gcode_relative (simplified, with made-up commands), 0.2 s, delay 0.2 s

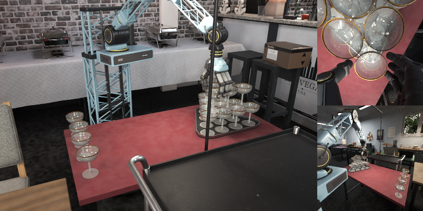R 853 64 229, 3 -2 -100, 100 -6 4, 101, tips 0 -62 176, 30 53 178, 0 63 178, -30 54 179. Base. Camera 1633 -997 689, -70 61 -39, 66 75 -1

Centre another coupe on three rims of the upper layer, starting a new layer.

G91 G1 X-1.4 Y-2.6 Z15.4 A0.2 B-0.1 C-0.2 S102.3
